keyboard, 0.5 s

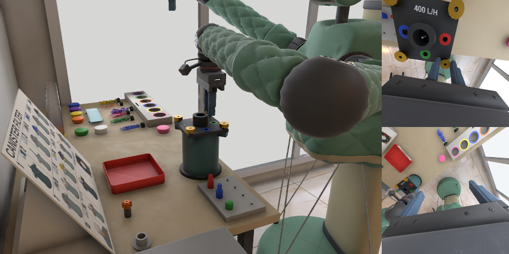R -63 22 1180, 0 100 0, -2 0 100, 110. L 53 313 926, 0 100 0, -30 0 95, 25. Base. Camera 481, 0 37 93, 100 1 0

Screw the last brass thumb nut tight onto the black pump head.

L> f1 e60 x4
